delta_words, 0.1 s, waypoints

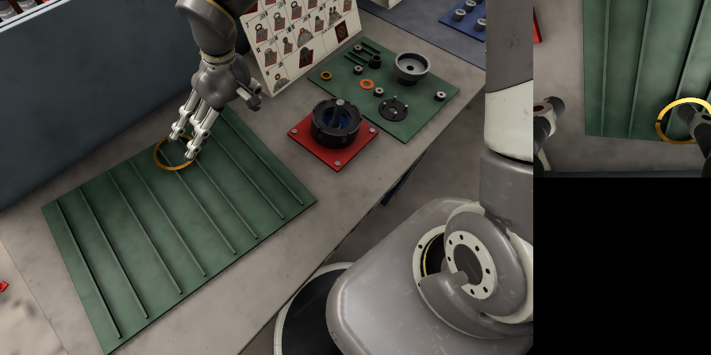R -97 560 479, -3 100 4, -77 0 -64, 129, tips 0 -78 176, 30 125 157, 0 75 178, -30 125 157. Base. Camera 670, -2 86 50, 100 2 0

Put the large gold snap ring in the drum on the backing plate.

R left 55 down 11 near 8 tipaway 1 ccw 1 tipleft 1 open 1t500501500i500500500m500500500r500500500 B501500500
